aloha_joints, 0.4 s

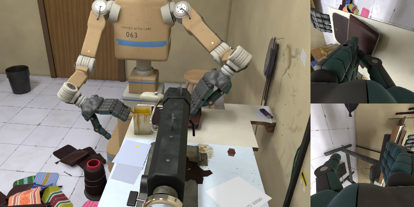R joints 43 12 57 67 -87 -83, 631 -34 693, 0 81 -58, 1 58 81, 140, tips 0 -84 180, 43 81 183, 14 81 183, -14 81 183, -43 81 183. L joints 42 46 69 78 -100 -70, 633 351 825, 15 -58 -80, -19 78 -60, 0, tips 0 -10 182, 43 -22 197, 14 -22 197, -14 -22 197, -43 -22 197. Torso joints 369. Camera 1755 302 1419, -88 -11 -47, -13 99 0
[0.738, 0.803, 1.201, 1.365, -1.743, -1.213, 0.00, 0.000, -0.010, 0.182, 0.043, -0.022, 0.197, 0.014, -0.022, 0.197, -0.014, -0.022, 0.197, -0.043, -0.022, 0.197, 0.748, 0.202, 0.991, 1.170, -1.525, -1.454, 0.89, 0.000, -0.084, 0.180, 0.043, 0.081, 0.183, 0.014, 0.081, 0.183, -0.014, 0.081, 0.183, -0.043, 0.081, 0.183, 0.369]

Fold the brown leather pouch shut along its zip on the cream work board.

[0.742, 0.810, 1.207, 1.373, -1.745, -1.208, 0.00, 0.000, -0.039, 0.159, 0.043, -0.017, 0.196, 0.014, -0.012, 0.195, -0.014, -0.012, 0.195, -0.043, -0.017, 0.196, 0.749, 0.206, 1.006, 1.174, -1.531, -1.445, 0.89, 0.000, -0.085, 0.181, 0.043, 0.081, 0.184, 0.014, 0.081, 0.184, -0.014, 0.081, 0.184, -0.043, 0.081, 0.184, 0.362]
